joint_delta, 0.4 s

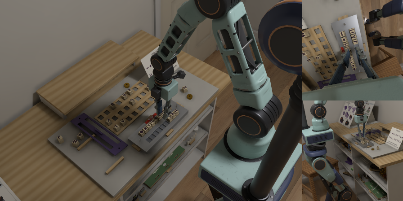R joints -1 24 -2 132 2 23 88, 381 -3 93, 0 0 -100, -100 2 0, 24. Torso joints 392. Base. Camera -126 626 1095, 44 -49 -76, -76 -65 -2

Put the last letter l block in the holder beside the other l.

R370565484358517575640500 B500500500
